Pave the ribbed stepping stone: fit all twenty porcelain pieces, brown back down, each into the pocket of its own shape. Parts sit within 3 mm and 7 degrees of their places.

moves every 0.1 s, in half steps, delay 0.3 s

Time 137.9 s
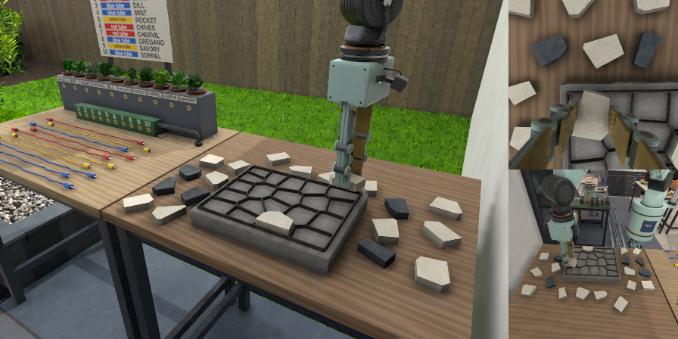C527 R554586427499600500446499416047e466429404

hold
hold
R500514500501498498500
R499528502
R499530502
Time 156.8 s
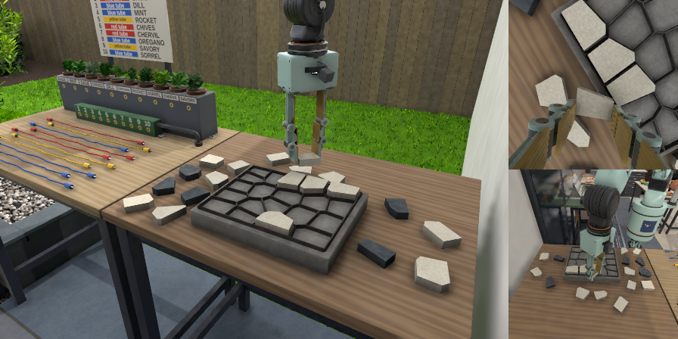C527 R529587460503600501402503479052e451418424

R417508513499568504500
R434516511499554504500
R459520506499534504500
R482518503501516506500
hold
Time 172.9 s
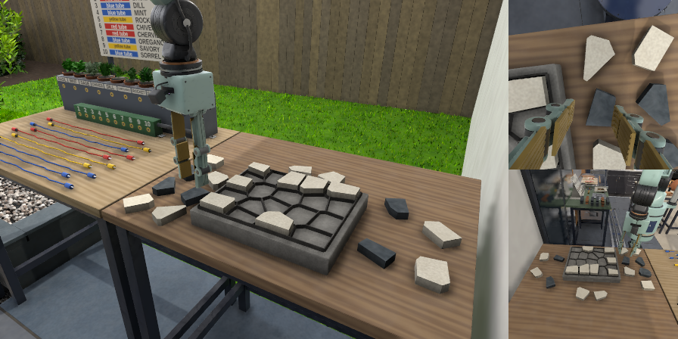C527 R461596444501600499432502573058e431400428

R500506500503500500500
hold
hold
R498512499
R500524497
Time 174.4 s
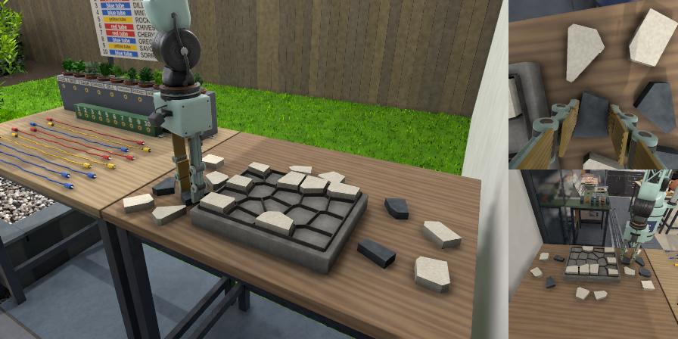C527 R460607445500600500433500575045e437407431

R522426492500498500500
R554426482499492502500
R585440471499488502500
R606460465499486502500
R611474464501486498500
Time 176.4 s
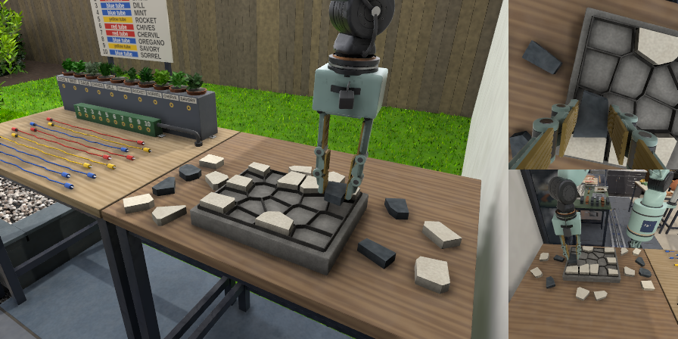C527 R547589416498600501410498543045e464423397

hold
R499514502
R499528502
R500530500
R500520500
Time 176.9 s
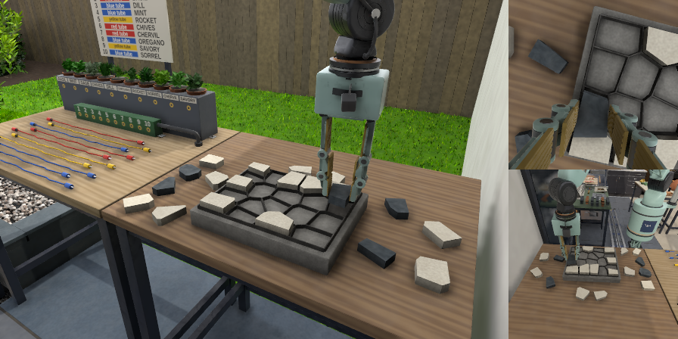C527 R547590416500600500409499542045e464424397

R500512500
R500510500500500500510
R500504500500500500508
hold
hold
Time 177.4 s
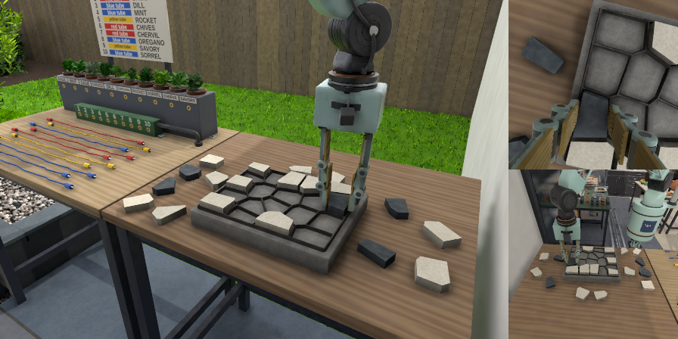C527 R547596416499600500409499543045e466427398

hold
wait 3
R501484498
R507468498500504500529
R529458493500516500500
R558462488500528500500
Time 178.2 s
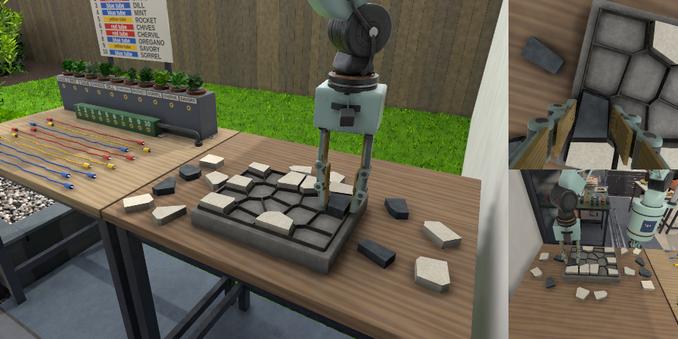C527 R547595416500600500409499543053e466427398

R583480480500540500500
R601500476500550500500
R610520476500554500500
R608530474500554497500
R604536476498552496500
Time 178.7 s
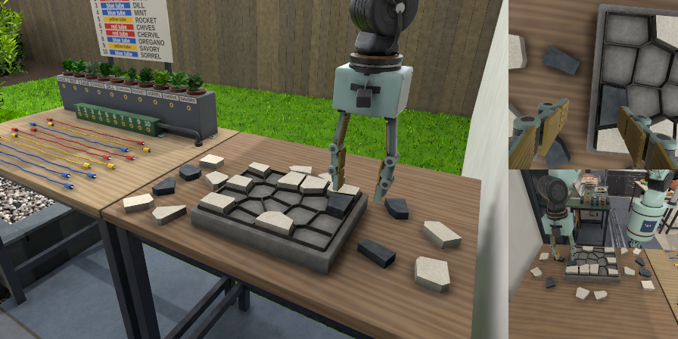C527 R561587412500600500423499564082e471433394

R600542478499548494500
R589546479499542494500
R573542482499536494500
R550536492499524494500
R527528496499512494500
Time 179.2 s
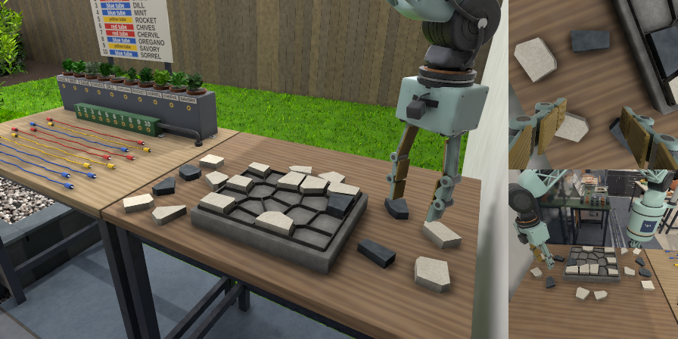C527 R591596405497600500465499594082e486464390

R511514499
R506504499501502496500
hold
hold
R500512503
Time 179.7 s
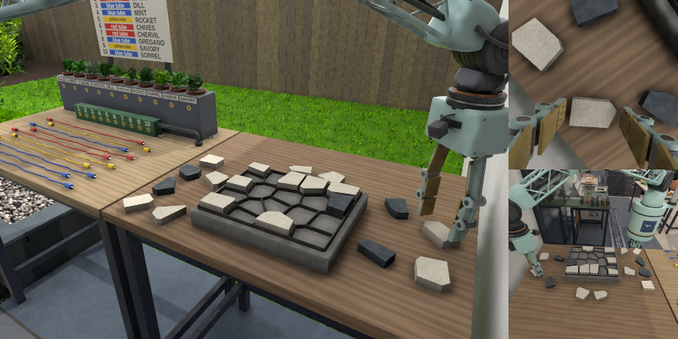C527 R598602403499600500476500597082e489476389

R500524503
R500526503
R500514500500502497477
R500506500
R500504500500500500500
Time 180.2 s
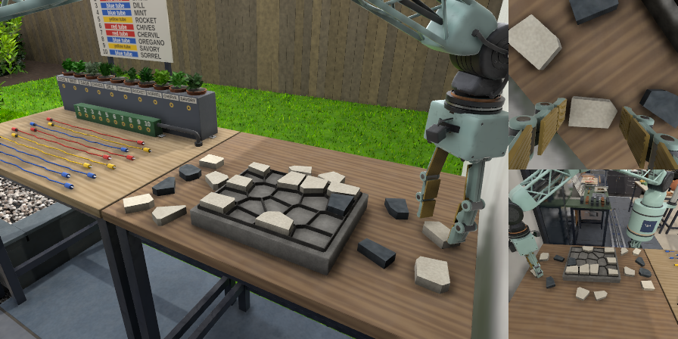C527 R598606404500600500477500597082e490478389

hold
R500504500
hold
hold
R493490502500504500500
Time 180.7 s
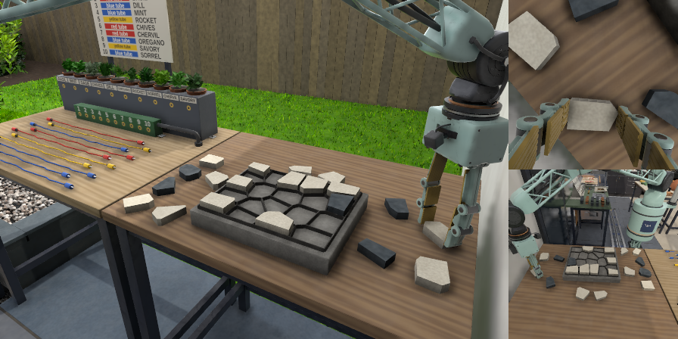C527 R598607404500600500477500597071e490477389

R483474505500510500500
R461454510500524500500
R433448516500538500500
R411448521499552502500
R397452525499560504500
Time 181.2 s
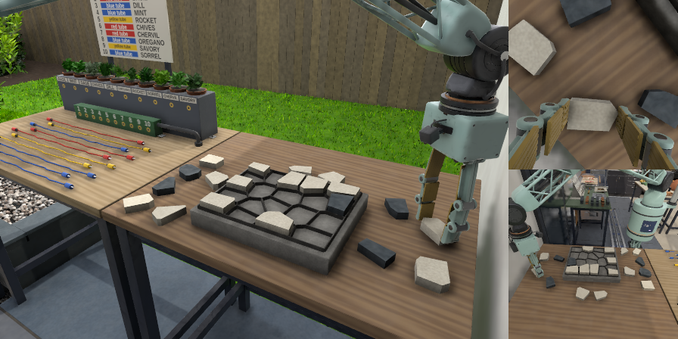C527 R594602405501600500487500599071e487468390

R391460527501566506500
R385466528501570506500
R381468530501570506500
R382472528501570508500
R382476528501572508500
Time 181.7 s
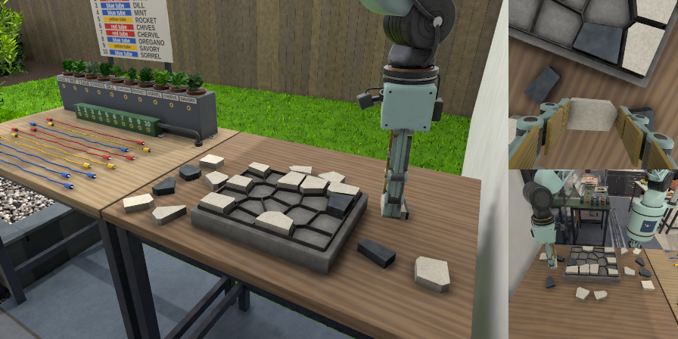C527 R566590412504600500544498590071e471434394

R381480530499572507500
R381482530499572507500
R381484530501572506500
R382490528502570507500
R385494528501568506500
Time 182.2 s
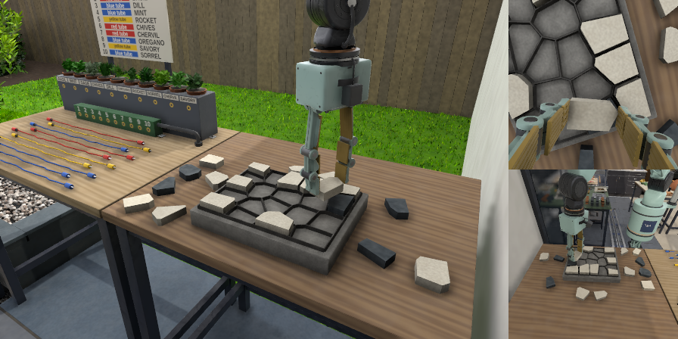C527 R534584420503600499591498542071e455412400

R388500528499570507500
R388504530501570506500
R399512526501562506500
R411520521501552506500
R441526516501536506500
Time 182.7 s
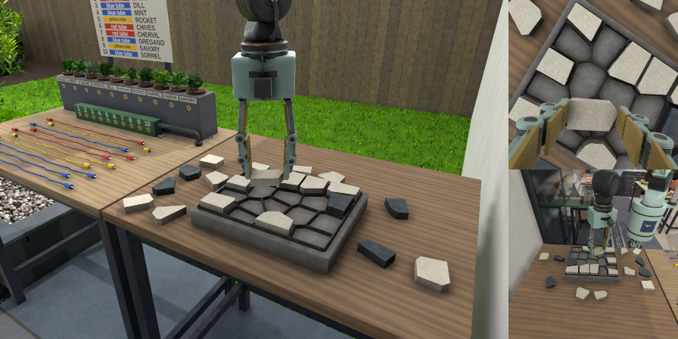C527 R502583428502600499597498476071e440399407

R470528509501520506500
R489520504502508504500
hold
hold
hold
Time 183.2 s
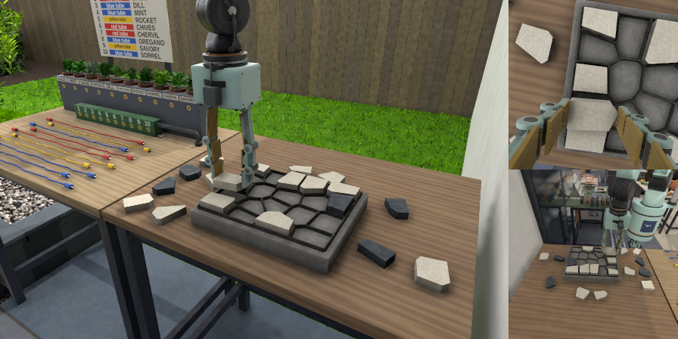C527 R487589431500600499586500449071e438399412

R502514501
R503528503
R503530503
R502520501500502500500
R500512500
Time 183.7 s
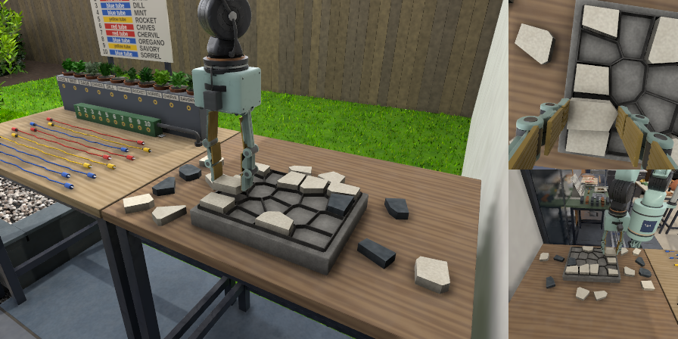C527 R488592432500600500586500449071e440402412

R500510500500500500510
R499502502500500500508
hold
R500500500
hold
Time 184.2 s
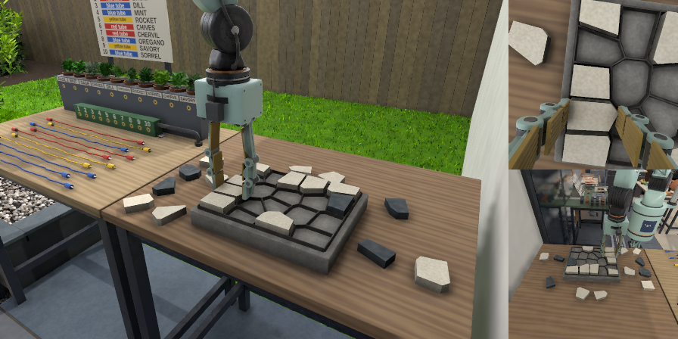C527 R488596432499600500585500448073e443404413

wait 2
R502484501
R506468505500498500500
R521456522500494500500
R542460544500490500500
R561474565499486502500
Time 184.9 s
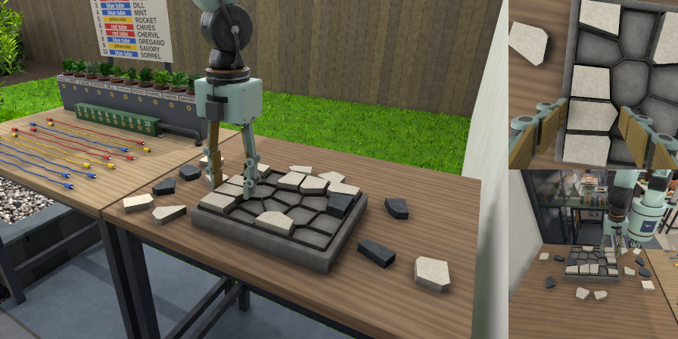C527 R488594432500600500585500448079e441402413

R574488578500484500500
R580504583500484500500
R577514583501482498500
R578522581503482497500
R577528580503482497500
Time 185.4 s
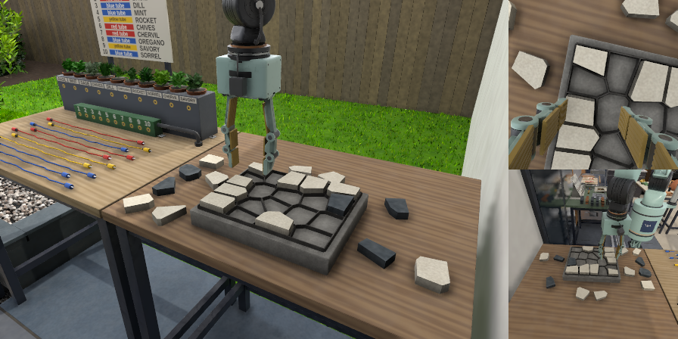C527 R503586447499600499591501458079e442407420

R575534579503482497500
R572540576504484495500
R562542566504486495500
R550542553504490495500
R532538534504494495500
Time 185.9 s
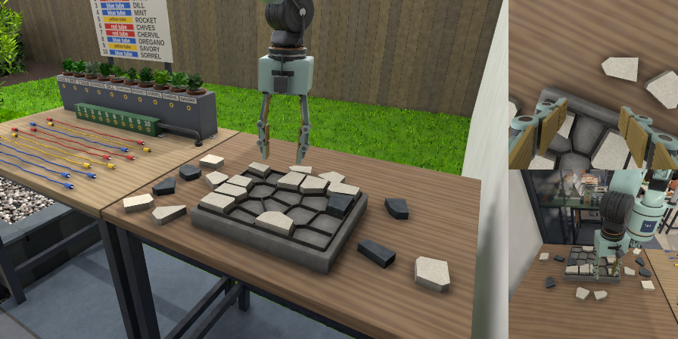C527 R523593469497600498597502474079e453426433

R517530517504496495500
R506516505
hold
hold
hold
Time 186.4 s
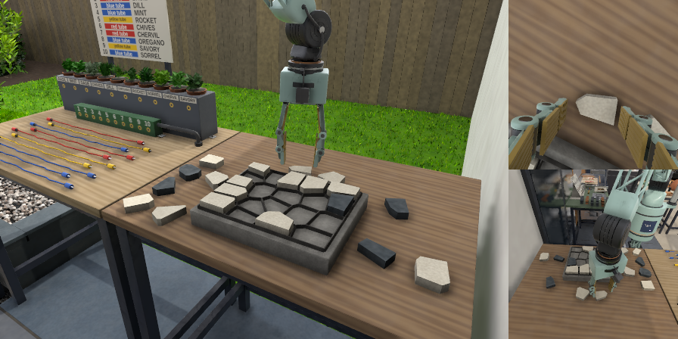C527 R533602479498600499598502481079e458438438

hold
R500514500
R501526498
R501526498
R498514499501500498476
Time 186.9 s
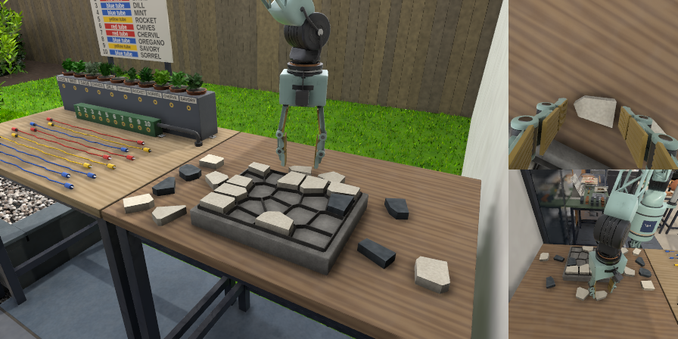C527 R533602479499600500598500481079e458438438

R498506499
R500504500
hold
hold
R500502500
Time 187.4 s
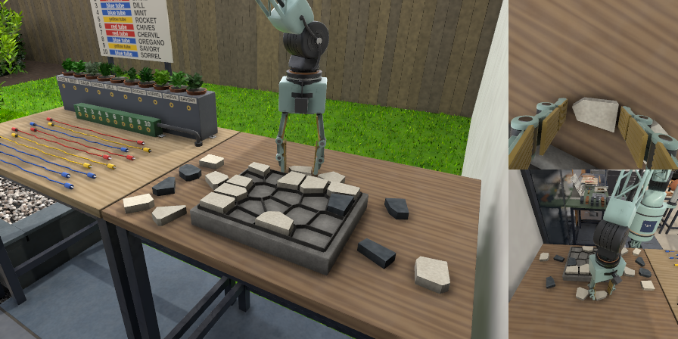C527 R533607479500600500598500481074e459440438

hold
hold
R498486499500498500500
R497470497500492500500
R488446490500470500500
R478436482500448500500
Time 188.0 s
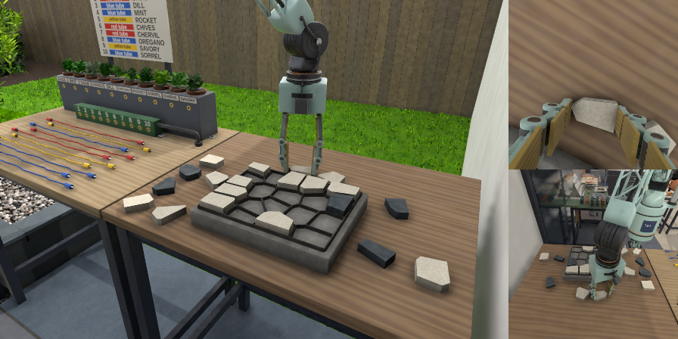C527 R533607479500600500598500481065e459439438

R470444476499434502500
R469458475497424503500
R467470474497422503500
R466476472497422503500
R467480471499422502500
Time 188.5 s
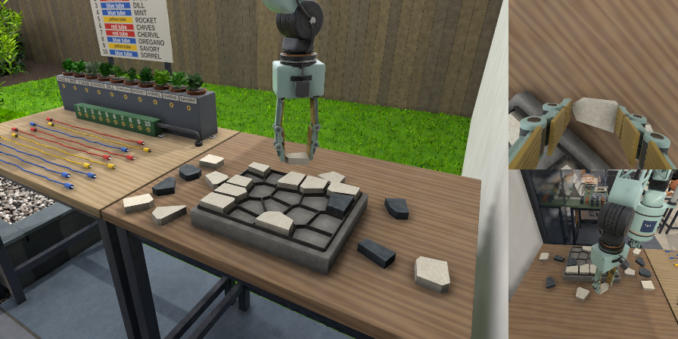C527 R528593475501600501597498524065e452425433

R467486474499422502500
R467486474499420502500
R467492474499420502500
R467492474497422503500
R467494474497422503500
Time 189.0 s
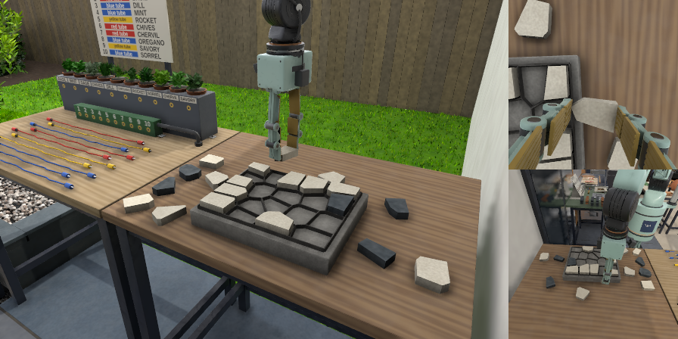C527 R518588467501600501554499584065e446416429

R467496474499422502500
R467498474499422502500
R466502472499422502500
R467504474499420502500
R469506475499424502500
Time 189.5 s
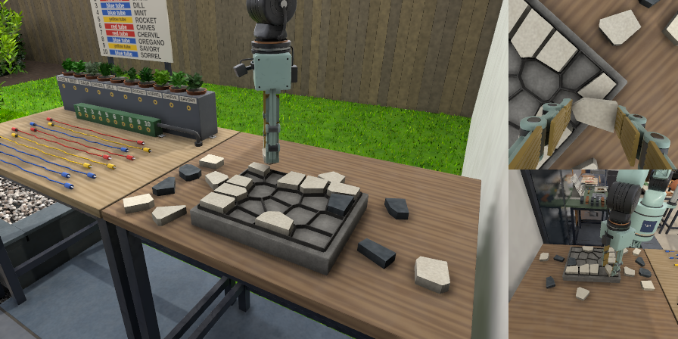C527 R509586460500600501481499598065e443409425

R470508476499430502500
R475512480499446502500
R484512487499464502500
R492510494499480502500
hold
